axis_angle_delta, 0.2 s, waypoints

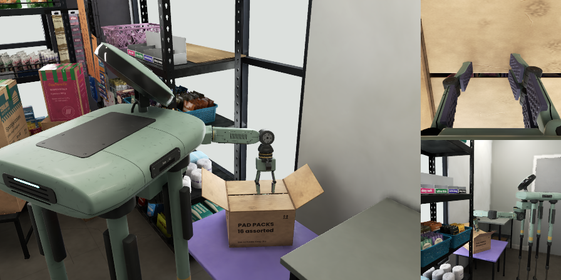R 727 -196 786, -21 -12 -97, -49 87 0, 56. Base. Camera -600 -632 1641, 81 44 -40, 47 -88 -2

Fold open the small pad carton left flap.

position: -0.2 -0.1 -0.6; rotation: 0.91 -0.26 0.34 0.4
base: 0.0 0.0 0.0
